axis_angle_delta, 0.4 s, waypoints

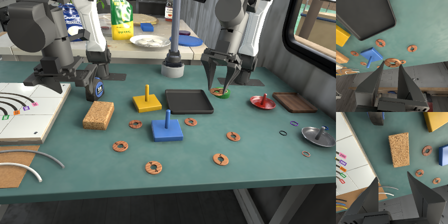R 399 -292 118, -1 5 -100, 4 100 5, 75. L 366 89 118, 37 -23 -90, 53 85 1, 39. Camera 904 -108 391, -83 10 -55, 7 100 7

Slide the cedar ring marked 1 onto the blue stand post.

left position: 5.0 -13.5 -1.0; rotation: 0.03 -0.05 -1.00 11.2; gripper: 2.9
